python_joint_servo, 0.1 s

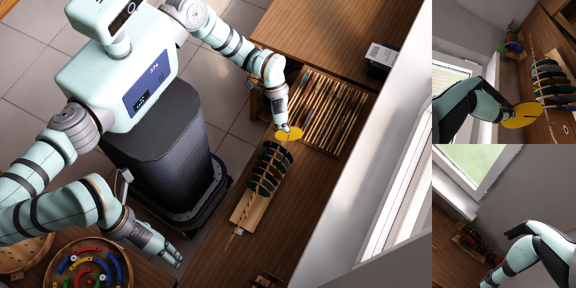R joints 119 100 -76 111 -113 102 -172, 430 -333 1279, 0 0 -100, 100 0 0, 81, tips 13 -10 103, 18 89 104, 3 90 105. L joints 34 24 -8 130 82 -127 30, 453 157 1013, 28 15 -95, -62 78 -6, 0, tips 13 -31 105, 14 -43 105, 6 -37 58. Torso joints 270. Base. Camera 649 -350 2091, -28 30 -91, 81 58 -7
right.servo_j([2.081, 1.741, -1.325, 1.933, -1.964, 1.775, -3.009])
right.gripper.move(0.081)
right.move_thumb(0.013, -0.010, 0.103)
right.move_index(0.018, 0.089, 0.104)
right.move_middle(0.003, 0.090, 0.105)
left.servo_j([0.585, 0.424, -0.134, 2.265, 1.429, -2.220, 0.528])
left.gripper.move(0.000)
left.move_thumb(0.013, -0.031, 0.105)
left.move_index(0.014, -0.043, 0.105)
left.move_middle(0.006, -0.037, 0.058)
torso.move(0.270)
base.move(0.000, 0.000, 0.000)

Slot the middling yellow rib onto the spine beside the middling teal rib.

right.servo_j([2.080, 1.742, -1.325, 1.934, -1.963, 1.773, -3.008])
left.servo_j([0.624, 0.357, -0.198, 2.220, 1.429, -2.167, 0.410])
left.move_thumb(0.014, -0.036, 0.104)
